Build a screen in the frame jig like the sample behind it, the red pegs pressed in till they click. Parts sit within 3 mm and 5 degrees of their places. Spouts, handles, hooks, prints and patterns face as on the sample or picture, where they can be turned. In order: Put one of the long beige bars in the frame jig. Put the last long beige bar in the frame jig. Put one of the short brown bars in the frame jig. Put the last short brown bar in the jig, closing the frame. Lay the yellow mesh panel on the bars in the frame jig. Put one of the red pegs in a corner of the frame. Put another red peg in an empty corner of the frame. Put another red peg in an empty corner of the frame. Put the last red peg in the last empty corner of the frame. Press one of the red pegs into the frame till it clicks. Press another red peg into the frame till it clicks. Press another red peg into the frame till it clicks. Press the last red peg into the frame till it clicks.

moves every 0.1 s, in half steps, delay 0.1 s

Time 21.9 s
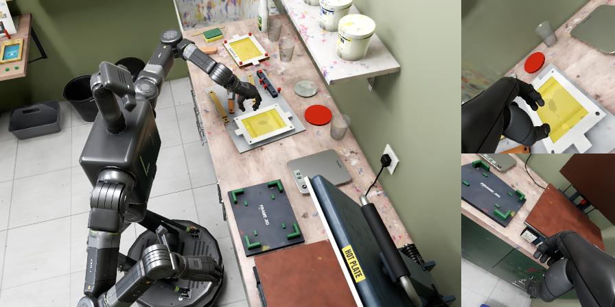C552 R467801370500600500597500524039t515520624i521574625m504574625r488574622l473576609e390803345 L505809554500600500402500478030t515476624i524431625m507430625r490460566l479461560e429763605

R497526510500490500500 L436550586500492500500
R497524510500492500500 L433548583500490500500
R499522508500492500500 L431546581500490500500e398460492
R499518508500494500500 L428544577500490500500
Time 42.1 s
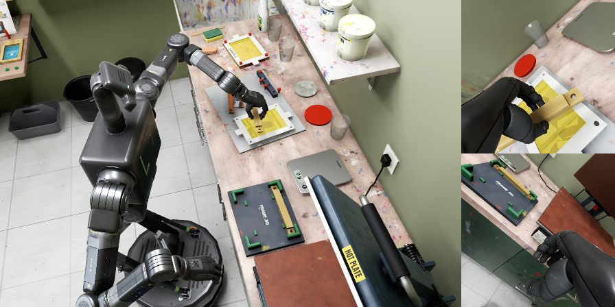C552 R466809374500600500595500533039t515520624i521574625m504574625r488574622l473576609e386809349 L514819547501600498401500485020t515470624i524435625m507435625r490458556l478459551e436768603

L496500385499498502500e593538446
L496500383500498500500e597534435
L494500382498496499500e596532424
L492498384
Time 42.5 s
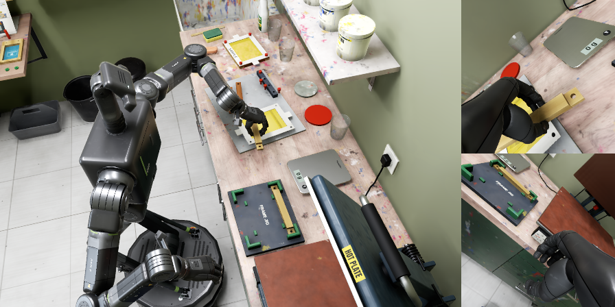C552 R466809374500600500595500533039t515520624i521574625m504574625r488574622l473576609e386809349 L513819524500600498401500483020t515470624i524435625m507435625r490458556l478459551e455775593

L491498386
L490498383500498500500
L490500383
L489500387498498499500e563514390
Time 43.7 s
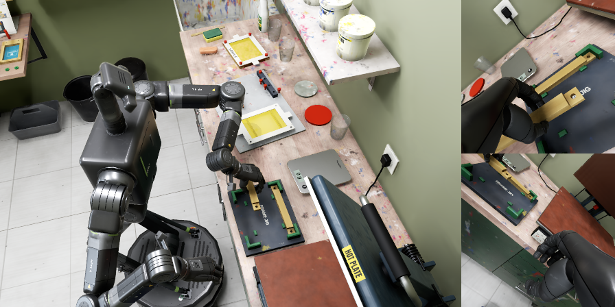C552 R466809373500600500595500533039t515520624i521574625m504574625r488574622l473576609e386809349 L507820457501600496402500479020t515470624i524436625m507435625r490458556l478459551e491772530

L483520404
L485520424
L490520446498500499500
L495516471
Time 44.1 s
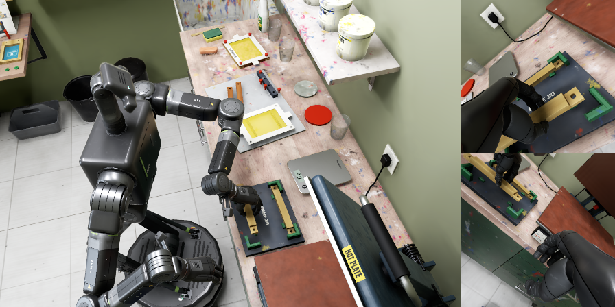C552 R466809373500600500595500533039t515520624i521574625m504574625r488574622l473576609e386809349 L503824435501600496403500477020t515470624i524436625m507435625r490458556l478459551e489774510

L497512489
L500506500
hold
hold
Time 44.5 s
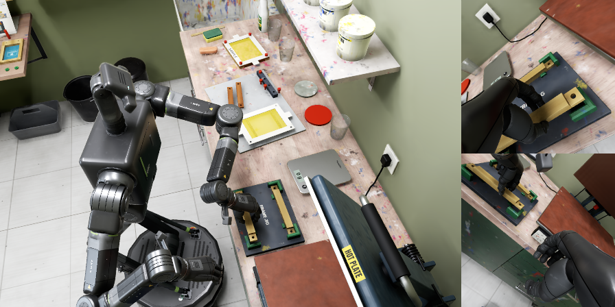C552 R466809373500600500595500533039t515520624i521574625m504574625r488574622l473576609e386809349 L502827430501600495403500477020t515470624i524436625m507435625r490458556l478459551e488776506

hold
Lt503483495i499509497m499509496r500499499l500499499
L499498502500498500500
L499498504
L496500505503498499500
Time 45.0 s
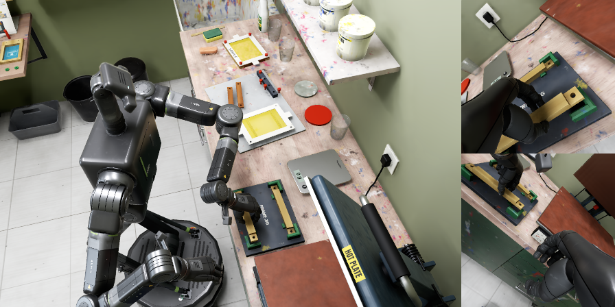C552 R466809373500600500595500533039t515520624i521574625m504574625r488574622l473576609e386809349 L502827431501600495403500476020t516471624i524436625m506436625r490457555l478458551e488776506

L496506505503498499500
L497512503
L499514504
L500512506
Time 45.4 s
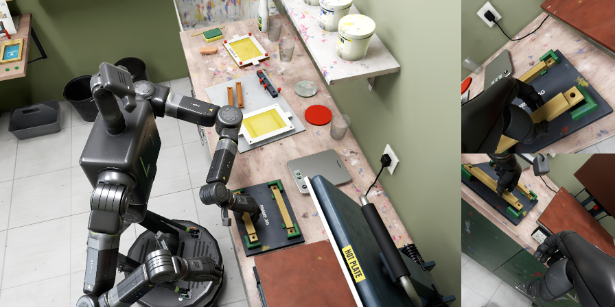C552 R466809373500600500595500533039t515520624i521574625m504574625r488574622l473576609e386809349 L502829431502600496403501475020t516471624i524436625m506436625r490457555l478458551e487776505

L499512508t501483495
L498514506502500501500
L499518502504500501500
L501520498504500501500
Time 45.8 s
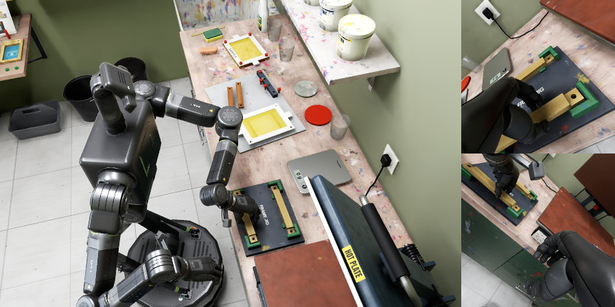C552 R466809373500600500595500533039t515520624i521574625m504574625r488574622l473576609e386809349 L502832432501600497403501475020t516471624i524436625m506436625r490457555l478458551e487778506

L501520498504500499500
L500518500504500499500
L499518502504500501500
hold
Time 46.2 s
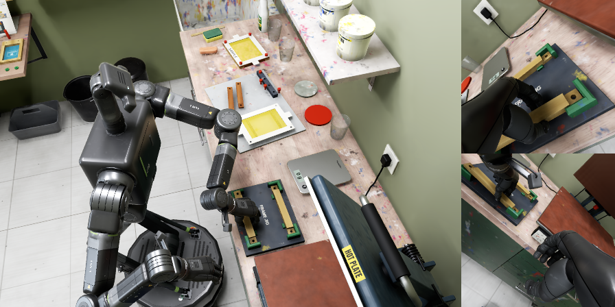C552 R466809373500600500595500533039t515520624i521574625m504574625r488574622l473576609e386809349 L502834431502600500403502475020t516471624i524436625m506436624r490457555l478458551e486779504

hold
hold
L499496504e501490496
L499484504
L501472503t500483495m500507498
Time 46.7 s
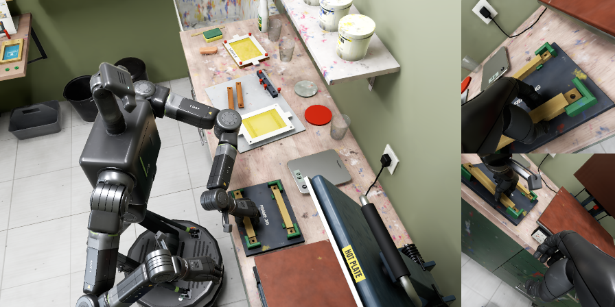C552 R466809373500600500595500533039t515520624i521574625m504574625r488574622l473576609e386809349 L502835431501600501403501475020t516471624i524436625m506436625r490457555l478458551e486779503

L501464503498500499500
L499464502494500498500
L499470502492500498500
L499482502494500500500
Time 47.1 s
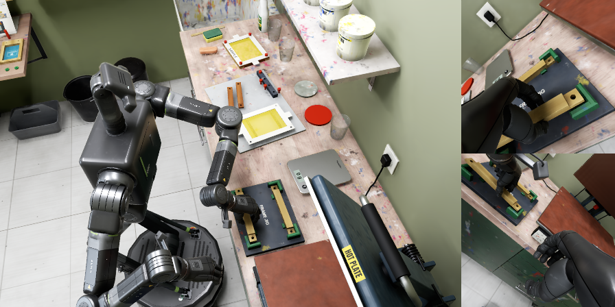C552 R466809373500600500595500533039t515520624i521574625m504574625r488574622l473576609e386809349 L502829431501600499403501475020t515471624i524436625m506436625r490457555l478458551e487776504

hold
L499496502
hold
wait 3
L498500506
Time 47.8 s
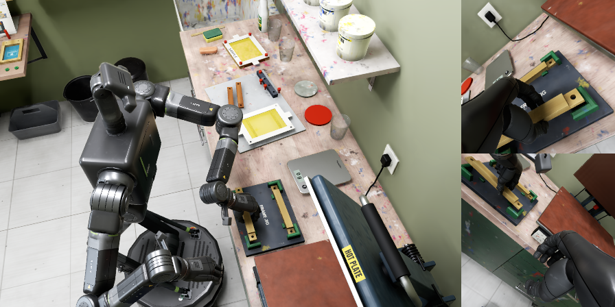C552 R466809373500600500595500533039t515520624i521574625m504574625r488574622l473576609e386809349 L502827431501600497403500475020t515471624i524436625m506436625r490457555l478458551e488776505

hold
hold
hold
L497500501497496497500
L498504499496492494500
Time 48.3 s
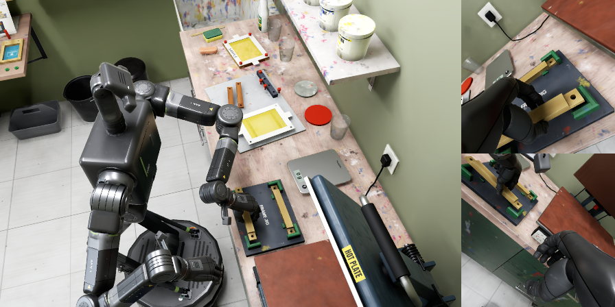C552 R466809373500600500595500533039t515520624i521574625m504574625r488574622l473576609e386809349 L502827432501600497403501475020t515471624i524436625m506436625r490457555l478458551e488776506

L496510499497492497500
L497514501
L499514504
L500510506
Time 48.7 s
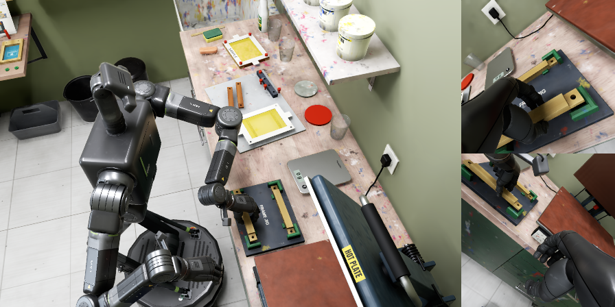C552 R466809373500600500595500533039t515520624i521574625m504574625r488574622l473576609e386809349 L501829431504600495404502471020t515471624i524436625m506436625r490457555l478458551e487778505

L500512506t502483495m500509497
L499516504502500501500
L499520502504500499500
L501520498506500500500
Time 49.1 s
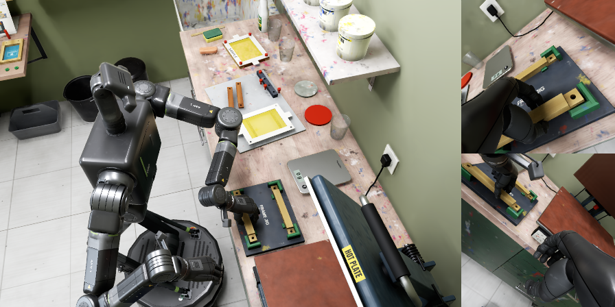C552 R466809373500600500595500533039t515520624i521574625m504574625r488574622l473576609e386809349 L501832432503600495404502471020t515471624i524436625m506436625r490457555l478458551e487779505

L501518498
L500514500504500501500
L499510502
hold
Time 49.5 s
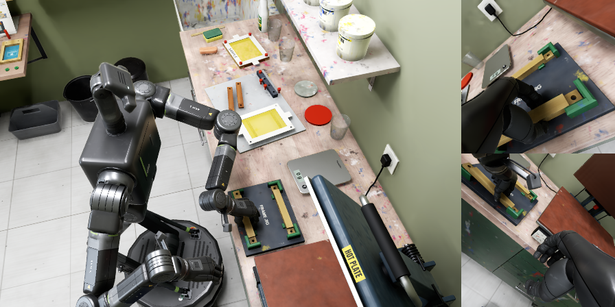C552 R466809373500600500595500533039t515520624i521574625m504574625r488574622l473576609e386809349 L502835431504600498404503471020t515471624i524436625m507436625r490457555l478458551e486781503

hold
hold
L499498504
L501494504e502490494
L501494503500502500500
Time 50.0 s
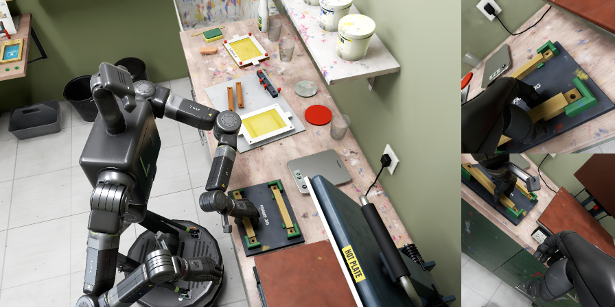C552 R466809373500600500595500533039t515520624i521574625m504574625r488574622l473576609e386809349 L501836431503600499404503471020t515471624i524436625m507436625r490457555l478458551e486781503

L504494501500506500500
L504498501500508500500
L504500501498508499500e499510508
L503500503e498514506
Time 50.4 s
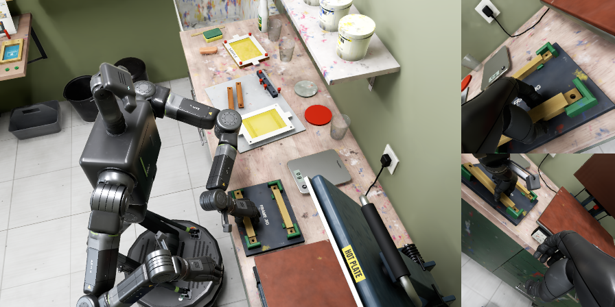C552 R466809373500600500595500533039t515520624i521574625m504574625r488574622l473576609e386809349 L502836431503600499404503473020t515471624i524436625m507436625r490457555l478458551e486779504

hold
hold
hold
L500500500496502499500
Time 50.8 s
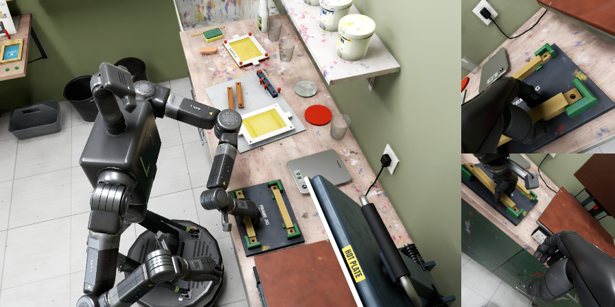C552 R466809373500600500595500533039t515520624i521574625m504574625r488574622l473576609e386809349 L502836432503600498403503476020t515471624i524436625m507436625r490457555l478458551e486781505

L500502500494502498500
L499502502490502497500
L497500501489500496500
L497500503488500498500
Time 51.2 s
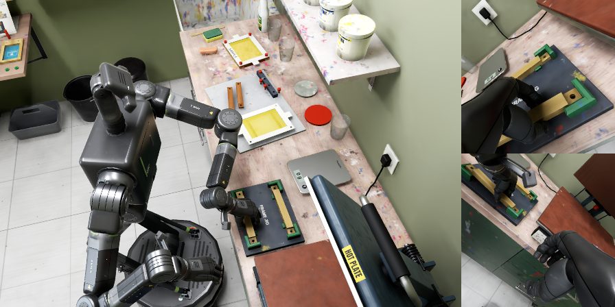C552 R466809373500600500595500533039t515520624i521574625m504574625r488574622l473576609e386809349 L502836431505600494403503477020t515471624i524436625m507436625r490457555l478458551e486782506

L497500503488498498500
L499500504488498498500
L499500504489500496500
L500500506489500496500
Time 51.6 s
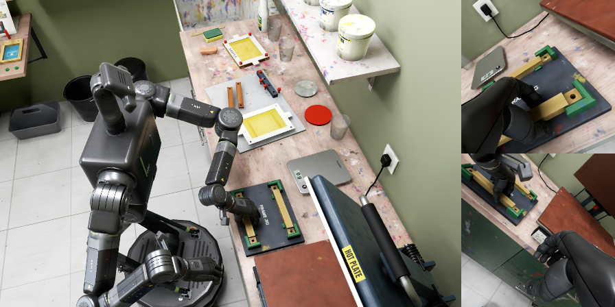C552 R466809373500600500595500533039t515520624i521574625m504574625r488574622l473576609e386809349 L502837431506599486403503476020t515471624i524436625m507436625r490457555l478458551e487784510

L498502506490500497500
L501502504492500499500
hold
hold
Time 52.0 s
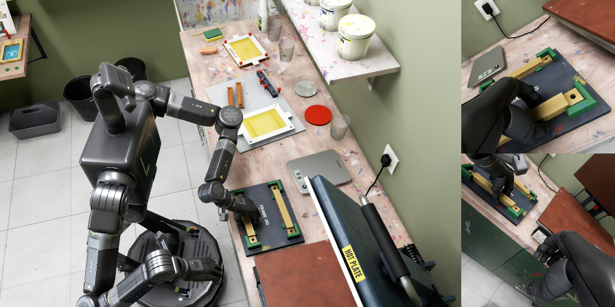C552 R466809373500600500595500533039t515520624i521574625m504574625r488574622l473576609e386809349 L502837431508598480403503476020t515471624i524436625m507436625r490457555l478458551e487785513

hold
Lt501491498i499504499m500504498
L499500502t500501500i500501500m500501500
Li500499500m500499500
L499496502t500501500i500498500m500498500
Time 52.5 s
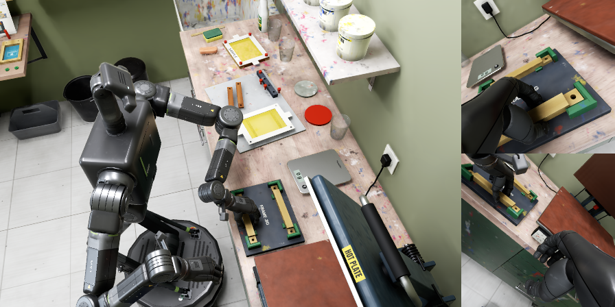C552 R466809373500600500595500533039t515520624i521574625m504574625r488574622l473576609e386809349 L502837431508598480403503476022t515473625i524436625m507436625r490457555l478458551e487785513

L499492502t500501500i500497500m500497500
L499488502502500501500t500502500i500497500m500497500
L500478500508500502500t500503500m500497500
L501470498513500504500r500500503l500501501
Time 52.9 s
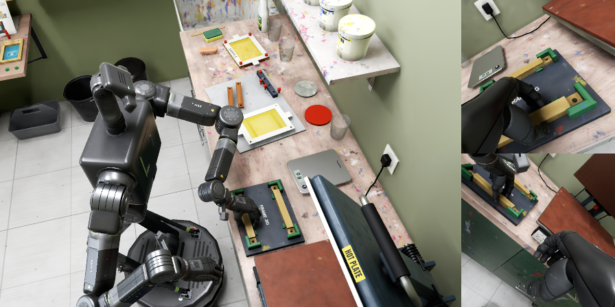C552 R466809373500600500595500533039t515520624i521574625m504574625r488574622l473576609e386809349 L502835432508598481403503476027t515474625i524432625m507433625r490457555l478458551e487785513

L501460498517500506500t500501500r500501503l501502505e503464472
L502462501517500506500i500499500r500502507l500502504
L500474500511500506500r500501504l501502505
Ll501501504
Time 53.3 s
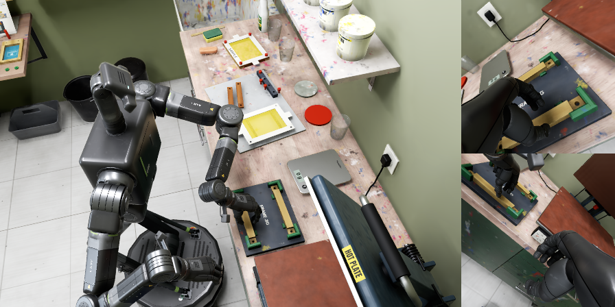C552 R466809373500600500595500533039t515520624i521574625m504574625r488574622l473576609e386809349 L502829431504600491403502476030t515476625i524431625m507431625r490459561l478460555e488779509

L499496502r500500502l501501504
Ll500500502
Lr500500502l500500502
L499496502r500500502
L499490502
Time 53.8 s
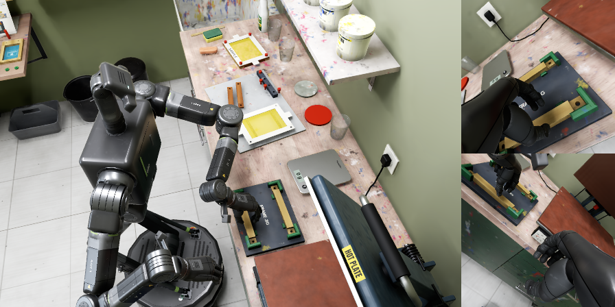C552 R466809373500600500595500533039t515520624i521574625m504574625r488574622l473576609e386809349 L502828431503600492403501476030t515476625i524431625m507431625r490459564l478461559e488778508

L501482504
L502474507r500501501
L510470522
L517468545500502500500
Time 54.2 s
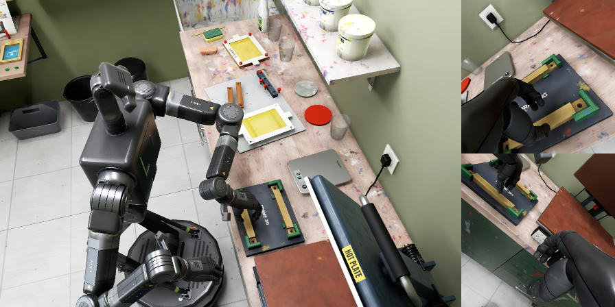C552 R466809373500600500595500533039t515520624i521574625m504574625r488574622l473576609e386809349 L502824432503600492403501476030t515476625i524431625m507431625r490460566l479461560e488777508

L526472574e515480570
L534478595502504501500e512480590
L538484609e507484607
L535492612502504501500e498490609
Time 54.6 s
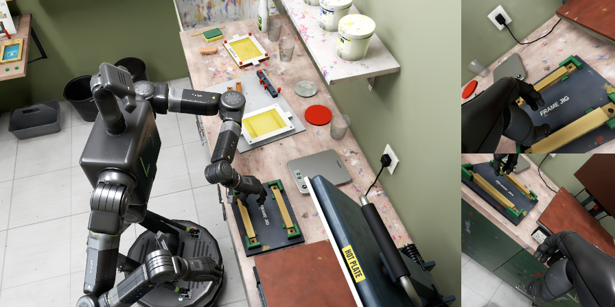C552 R466809373500600500595500533039t515520624i521574625m504574625r488574622l473576609e386809349 L507820444503600492403501477030t515476625i524431625m507431625r490460566l479461560e490773521

L530498615502504501500e490492615
L527498616502504501500e481492616
L523498617502504501500e472492611
L520498618e463492612
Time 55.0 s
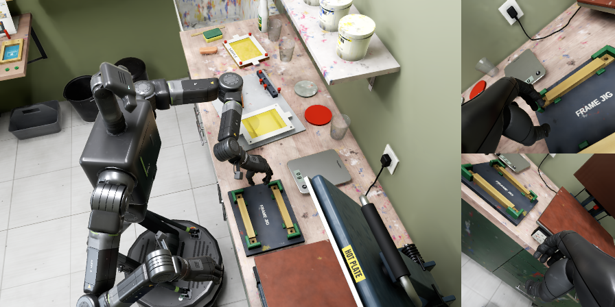C552 R466809373500600500595500533039t515520624i521574625m504574625r488574622l473576609e386809349 L514819466502600493402501480030t515476625i524431625m507431625r490460566l479461560e489771544

L514500618502504501500e454488613
L511500619
L506498618502504501500
L503498619502504501500
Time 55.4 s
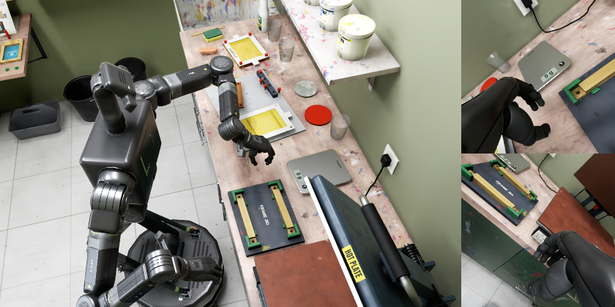C552 R466809373500600500595500533039t515520624i521574625m504574625r488574622l473576609e386810349 L517819490502600494402501483030t515476625i524431625m507431625r490460566l479461560e480769567

L498500621502504501500
L492500620502504501500e411484591
L488500620
L485498617502504501500
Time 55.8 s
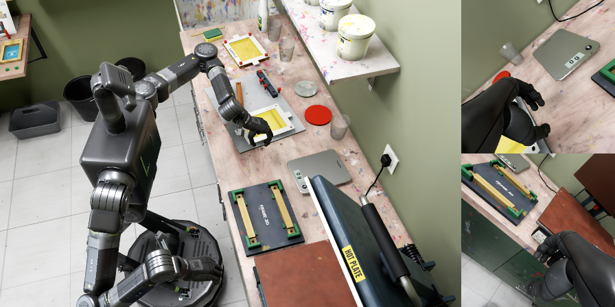C552 R466809373500600500595500533039t515520624i521574625m504574625r488574622l473576609e386810349 L516819516502600496401501486030t515476625i524431625m507431625r490460566l479461560e464768587

L480500618
L476498616502504501500
L473498615502504501500
L467498613502504501500
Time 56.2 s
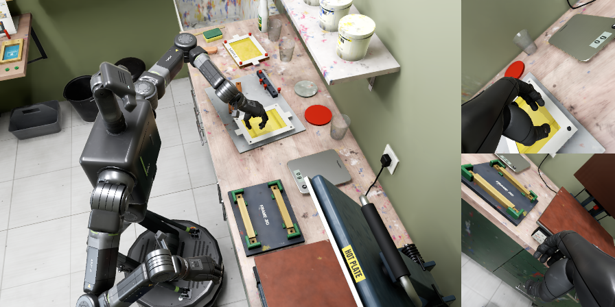C552 R466809374500600500595500533039t515520624i521574625m504574625r488574622l473576609e386810349 L512819540501600497401501488030t515476625i524431625m507431625r490460566l479461560e443765601

L464500610502504501500
L460500609
L458502608502502501500
L454506609504504501500
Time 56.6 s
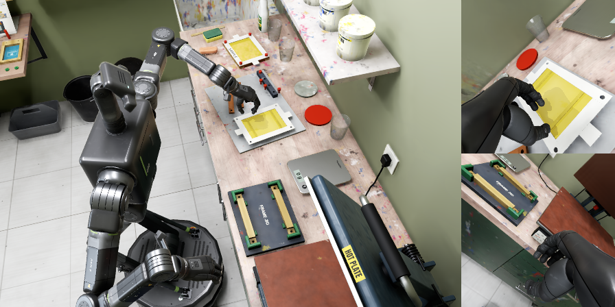C552 R466809374500600500595500533039t515520624i521574625m504574625r488574622l473576609e386810349 L504819562501600498400501491030t515476625i524431625m507431625r490460566l479461560e419762607

L451514604e399486499
L447522605502504501500e404490492
L449530599
L450536589501504503500
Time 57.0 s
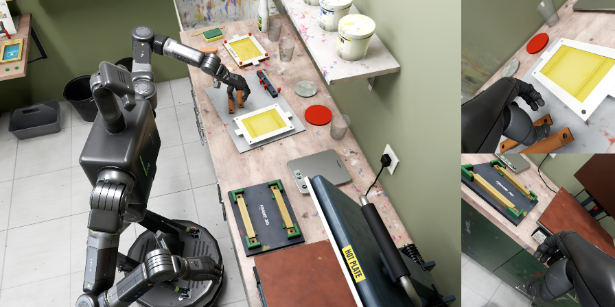C552 R466809374500600500595500533039t515520624i521574625m504574625r488574622l473576609e386809349 L494822583501600499400501493030t515476625i524431625m507431625r490460566l479461560e399759607

L458534570
L469532549502502501500
L485526527
L494520511
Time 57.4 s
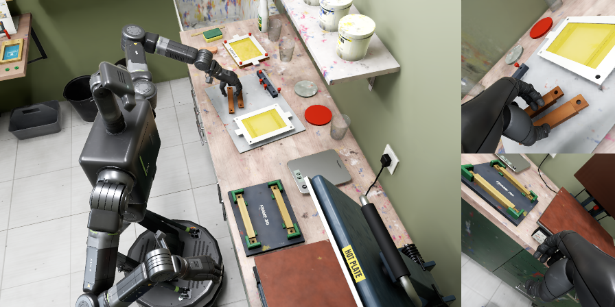C552 R466809374500600500595500533039t515520624i521574625m504574625r488574622l473576609e386809349 L486829596501600500400501495030t515476625i524431625m507431625r490460566l479461560e389756605

L499512502
hold
L503500499
hold
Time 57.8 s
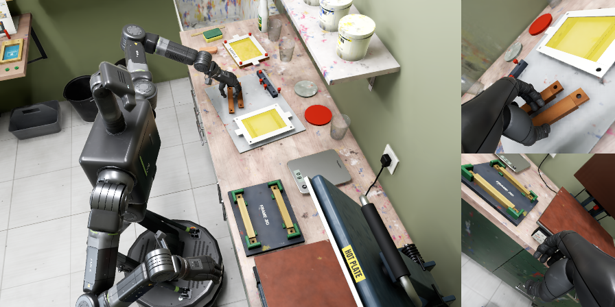C552 R466809374500600500595500533039t515520624i521574625m504574625r488574622l473576609e386809349 L486831597501600500400501495030t515476625i524431625m507431625r490460566l479461560e389755605

hold
hold
hold
L504498495
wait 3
L503508497
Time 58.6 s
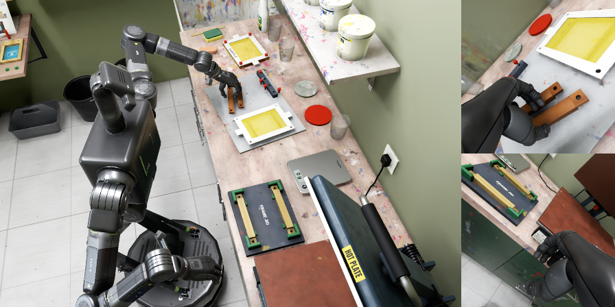C552 R466809374500600500595500533039t515520624i521574625m504574625r488574622l473576609e386809349 L486831596501600500400501495030t515476625i524431625m507431625r490460566l479461560e389755605

L503516497
L503524499
L502524501
L502520501
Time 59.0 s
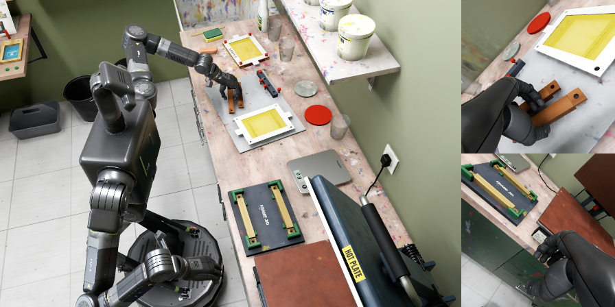C552 R466809374500600500595500533039t515520624i521574625m504574625r488574622l473576609e386809349 L486834596501600500400501495030t515476625i524431625m507431625r490460566l479461560e391756605

L501514498
L501508498m499500500
hold
Lm499499501
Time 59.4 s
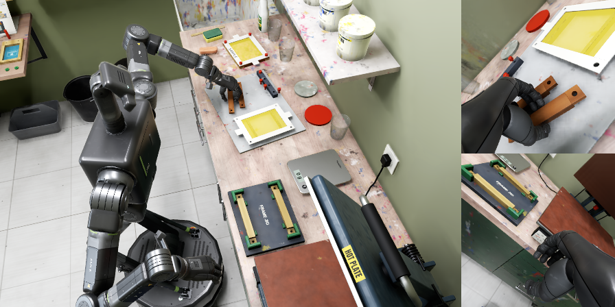C552 R466809374500600500595500533039t515520624i521574625m504574625r488574622l473576609e386809349 L486837596501600500400501495030t515476625i524431625m506431625r490460566l479461560e392756606

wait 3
Lt500494500i500504500m500505500
hold
Lt500494500i500505500m500505500
Lt500499500i500505500m501500500
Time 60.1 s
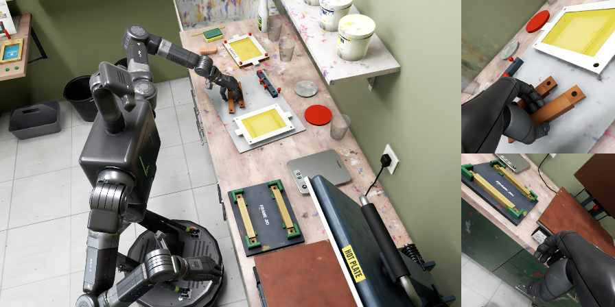C552 R466809374500600500595500533039t515520624i521574625m504574625r488574622l473576609e386809349 L486837596501600500400501495023t515472625i524434625m506434625r490460566l479461560e392756606

Lt500497499i500501500m500501500
Lt500491497i499502499m500504498r500500499l500500499
Lt501484495i499505498m500507497r500500497l501500497
Lt502481495i499508498m500508497
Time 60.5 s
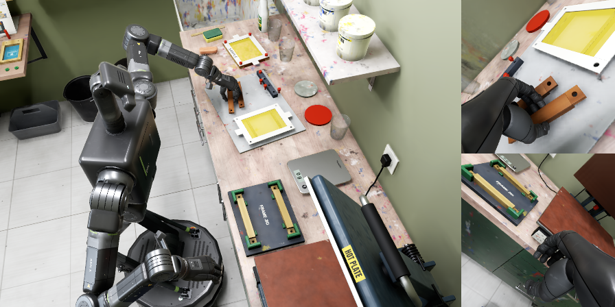C552 R466809374500600500595500533039t515520624i521574625m504574625r488574622l473576609e386809349 L486837596501600500400501495022t515472625i524435626m506435625r490460566l479461560e392756606

Li499508498r500500497l501499497
L503502499t501483495r500500497l501500497
L503496499m499508497r500500497l501500498
L503484499r500500497l500500498
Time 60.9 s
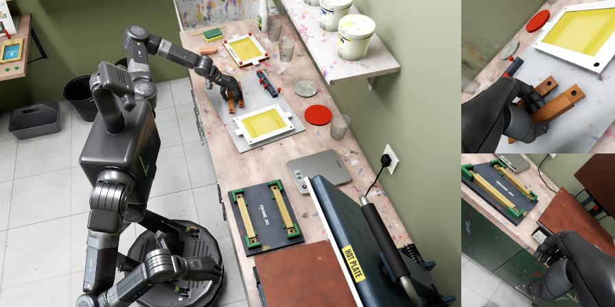C552 R466809374500600500595500533039t515520624i521574625m504574625r488574622l473576609e386809349 L486837596501600500400501495020t515470624i524435625m507436625r490460562l479461556e392756606

L503468490499502502500
L507450477499506502500r500499497l500500498e486500498
L515440454499510502500e494506500
L526434427500516500500l500499498
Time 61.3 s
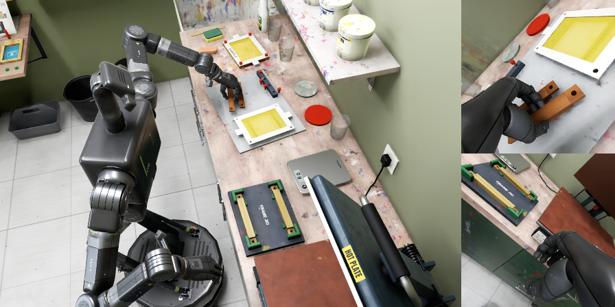C552 R466809374500600500595500533039t515520624i521574625m504574625r488574622l473576609e386809349 L487832595500600500400500496020t515470624i524435625m506435625r490460559l479461554e390756605

L534442404499522502500
L537456392499526502500r499499499
L537474386497526501500
L536486383497526501500r500498499l500499499
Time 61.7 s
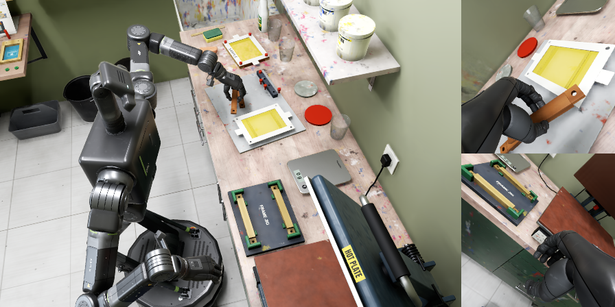C552 R466809374500600500595500533039t515520624i521574625m504574625r488574622l473576609e386809349 L491821580500600500400500507020t515470624i524435625m506435625r490459557l479460552e396757607

L534496383497526501500
L534498383497528501500
L534500383498528499500
L532500382498526499500
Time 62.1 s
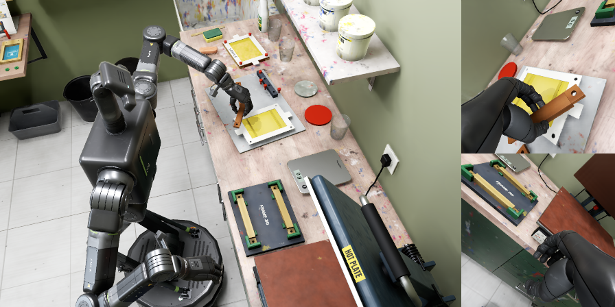C552 R466809374500600500595500533039t515520624i521574625m504574625r488574622l473576609e386809349 L499819555498600498404499528020t515470624i524435625m506435625r490457556l478459551e413760608

L532500382497526501500
L530500383497526501500
L530498383497526501500e609516462
L529498385498526499500e605510457
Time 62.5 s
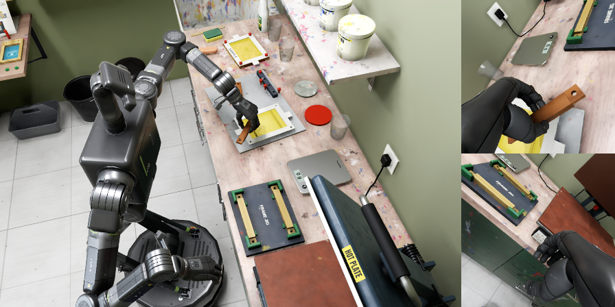C552 R466809374500600500595500533039t515520624i521574625m504574625r488574622l473576609e386809349 L505819531497600498411499545020t515470624i524435625m506435625r490457556l478459551e434765604

L530498383498526499500
L526500382498526499500
L525500384497526501500
L524498384497526501500
